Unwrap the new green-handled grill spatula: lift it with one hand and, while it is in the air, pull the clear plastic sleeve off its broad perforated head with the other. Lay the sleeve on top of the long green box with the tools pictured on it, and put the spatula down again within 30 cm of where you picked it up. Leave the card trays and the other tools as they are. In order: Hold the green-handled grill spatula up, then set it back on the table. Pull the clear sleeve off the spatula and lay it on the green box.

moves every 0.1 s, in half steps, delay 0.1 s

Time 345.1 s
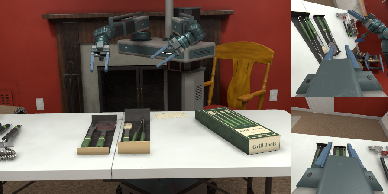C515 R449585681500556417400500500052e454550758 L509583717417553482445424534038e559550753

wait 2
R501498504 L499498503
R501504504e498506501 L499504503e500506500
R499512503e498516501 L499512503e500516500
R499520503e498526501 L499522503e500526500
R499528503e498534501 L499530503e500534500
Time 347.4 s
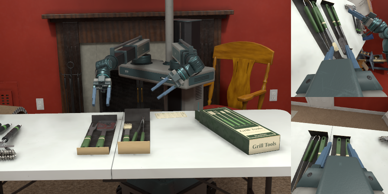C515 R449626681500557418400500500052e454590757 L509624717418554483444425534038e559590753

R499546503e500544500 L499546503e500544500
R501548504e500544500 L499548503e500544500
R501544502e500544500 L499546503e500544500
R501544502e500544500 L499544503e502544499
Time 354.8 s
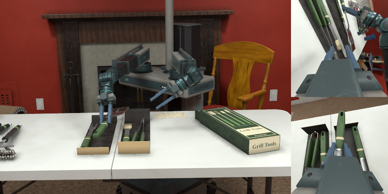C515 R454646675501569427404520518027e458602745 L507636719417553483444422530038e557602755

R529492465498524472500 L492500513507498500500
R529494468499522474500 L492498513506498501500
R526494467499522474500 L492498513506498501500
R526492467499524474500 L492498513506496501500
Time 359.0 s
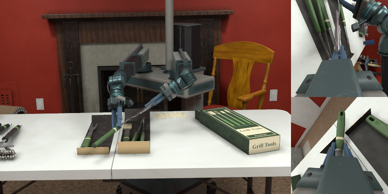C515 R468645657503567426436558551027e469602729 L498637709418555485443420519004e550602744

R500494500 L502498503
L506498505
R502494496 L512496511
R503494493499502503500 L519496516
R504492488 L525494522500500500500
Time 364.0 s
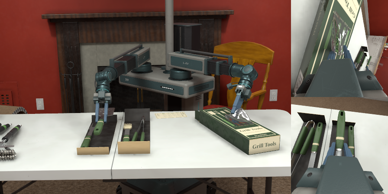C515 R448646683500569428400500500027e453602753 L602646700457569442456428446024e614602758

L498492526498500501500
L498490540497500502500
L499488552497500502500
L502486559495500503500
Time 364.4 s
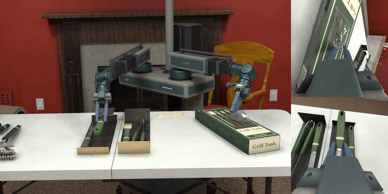C515 R448646683500569428400500500027e453602753 L602645706457568441457427447024e613602762

L516484555493500505500
L534482542492498503500
L561482521492498503500
L580480503492498506500
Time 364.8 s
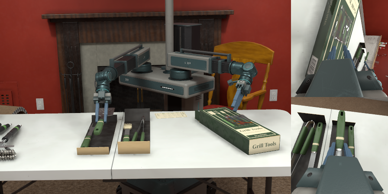C515 R448646683500569428400500500027e453602753 L605643716456564438459424450024e616602774

L589480492492496506500
L582482489492496503500
L564484490494498502500
L541490493
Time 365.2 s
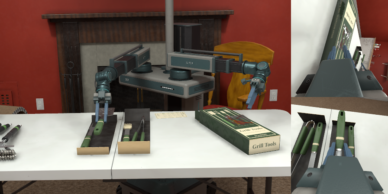C515 R448646683500569428400500500027e453602753 L625639714455559433463419454024e632602774

L520492498498500501500
hold
hold
hold
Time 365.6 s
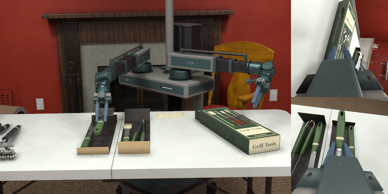C515 R448646683500569428400500500027e453602753 L629638713454557432464418455024e638602773

hold
hold
L498496501
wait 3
R499500503 L500500500
R499512503e499518498 L500514500e497518499
R498530501e499534498 L499532503e498534501
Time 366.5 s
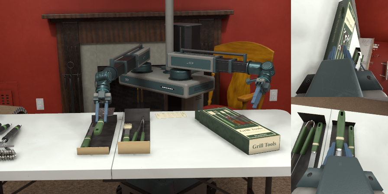C515 R448646683500569428400500500027e453602753 L629639713454557432464418455024e638602773

R500546500e499544496 L499546503e497544499
R501554502e500546493 L499552503e496546498
R499552503e499544496 L499552503e496544498
R499550503e499544498 L499550503e497544499
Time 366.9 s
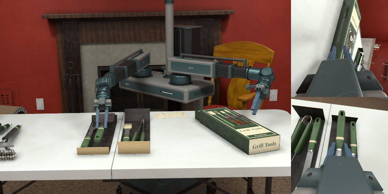C515 R448655683500570429400500500027e453611752 L629648713455558433464419454024e637611772

R499544503e498544501 L499544503e498544501
R499534503e500544507 L501534502e501544504
R499516503e499526506 L501516502e501526504
hold
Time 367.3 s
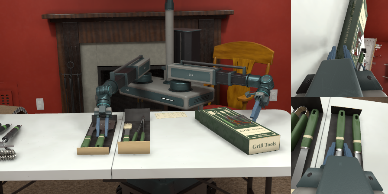C515 R448665683500569428400500500027e453621753 L629658713455558432464419455024e637621772

hold
hold
hold
R501498502500500500525
hold
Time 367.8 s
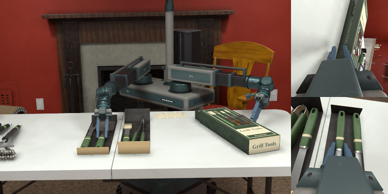C515 R448665683500569428400500500027e453622753 L629658713454557432464418455024e638622773

R499496503
hold
hold
hold
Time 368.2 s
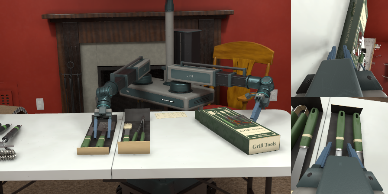C515 R448665683500569428400500500052e453622753 L629658713454557432464418455024e638622772

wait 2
R498494501 L498494501
R500486500e499490498 L498486501e498490501
R500470500e499474498 L499470503e498474501
R501456502e500462500 L499454503e499462503
R499444503e499454506 L499442503e499454503
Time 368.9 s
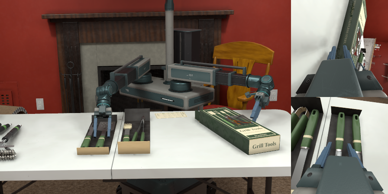C515 R448663683500569428400500500052e453619753 L629656713454557432464418455024e638619772

R499438503e500454507 L499438503e501454504
R499442503e499456506 L501442502e499456503
R499442503e499456503 L500444500e499456503
R498446501e498456501 L498446501e498456501
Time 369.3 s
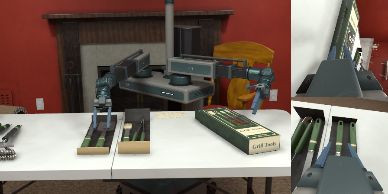C515 R448652683500568427400500500052e453609754 L629644713454556431465417456024e638609773

R498448501e499456498 L498448501e498456501
R500448500e499456498 L499448503e498456501
R501452502e501456497 L501452502e497456499
R499464503e499462496 L499464503e496462498
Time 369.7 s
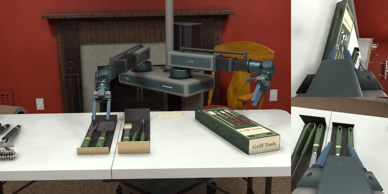C515 R448642683500568427400500500052e453599753 L629635713454556431465417456024e638599773

hold
hold
hold
hold
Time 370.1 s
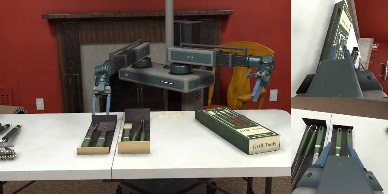C515 R448638683500569428400500500052e453594753 L629631713455558432464418455024e638594773

hold
hold
hold
hold
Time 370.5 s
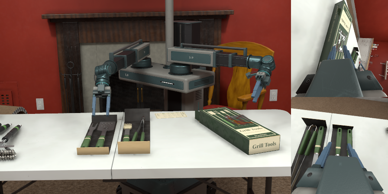C515 R448638683500569428400500500052e453594753 L629631713454558432464418455024e638594773

hold
hold
hold
hold
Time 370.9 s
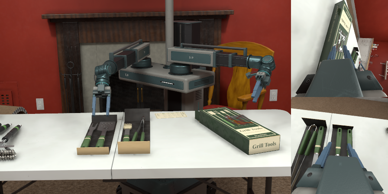C515 R448638683500569428400500500052e453594753 L629631713454557432464418455024e638594773

done
